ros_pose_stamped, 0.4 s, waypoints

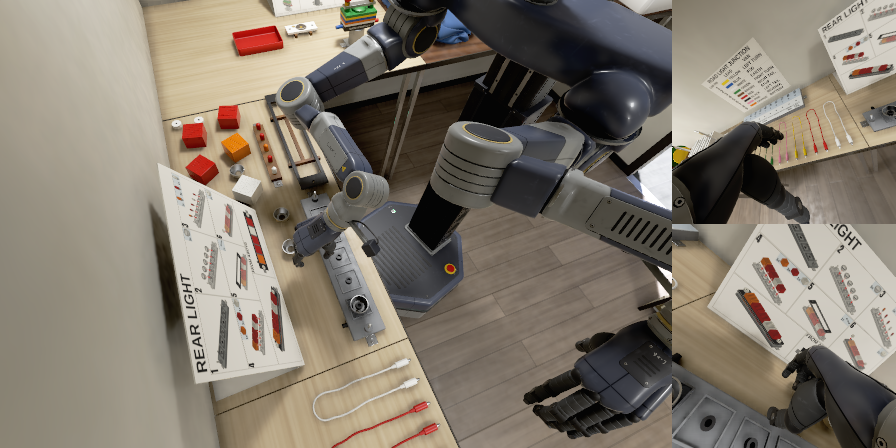R 518 11 65, 0 0 -100, 96 -29 0, 30, tips 15 16 125, 15 79 125, 6 43 74, -10 40 66, -21 39 60. L 401 439 298, 0 0 -100, -100 0 0, 96, tips 15 12 123, 21 -106 124, 4 -106 125, -13 -107 122, -28 -104 102. Base. Camera 693 272 792, -33 -36 -87, -79 61 4
right_pose: {position: {x: 0.5179, y: 0.0114, z: 0.0646}, orientation: {x: -0.804, y: -0.595, z: 0.000, w: 0.000}}
right_gripper: {position: 0.0304}
right_thumb: {thumb_x: 0.0152, thumb_y: 0.0156, thumb_z: 0.1245}
right_index: {index_x: 0.0152, index_y: 0.0786, index_z: 0.1252}
right_middle: {middle_x: 0.0061, middle_y: 0.0433, middle_z: 0.0743}
right_ring: {ring_x: -0.0097, ring_y: 0.0404, ring_z: 0.0662}
right_little: {little_x: -0.0212, little_y: 0.0389, little_z: 0.0597}
left_pose: {position: {x: 0.4010, y: 0.4387, z: 0.2984}, orientation: {x: 0.707, y: -0.707, z: -0.001, w: 0.001}}
left_gripper: {position: 0.0960}
left_thumb: {thumb_x: 0.0151, thumb_y: 0.0120, thumb_z: 0.1231}
left_index: {index_x: 0.0211, index_y: -0.1057, index_z: 0.1242}
left_middle: {middle_x: 0.0040, middle_y: -0.1062, middle_z: 0.1253}
left_ring: {ring_x: -0.0125, ring_y: -0.1069, ring_z: 0.1215}
left_little: {little_x: -0.0281, little_y: -0.1044, little_z: 0.1022}
base: {forward: 0.0000, left: 0.0000, turn_left: 0.000}

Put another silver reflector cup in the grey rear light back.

right_pose: {position: {x: 0.5318, y: -0.0604, z: 0.0541}, orientation: {x: -0.804, y: -0.595, z: 0.001, w: 0.000}}
right_gripper: {position: 0.0317}
right_thumb: {thumb_x: 0.0153, thumb_y: 0.0147, thumb_z: 0.1245}
right_index: {index_x: 0.0152, index_y: 0.0795, index_z: 0.1251}
right_middle: {middle_x: 0.0062, middle_y: 0.0434, middle_z: 0.0745}
right_ring: {ring_x: -0.0096, ring_y: 0.0406, ring_z: 0.0659}
right_little: {little_x: -0.0210, little_y: 0.0388, little_z: 0.0600}
left_pose: {position: {x: 0.4010, y: 0.4386, z: 0.2982}, orientation: {x: 0.707, y: -0.707, z: -0.001, w: 0.000}}
base: {forward: -0.0007, left: -0.0003, turn_left: 0.000}
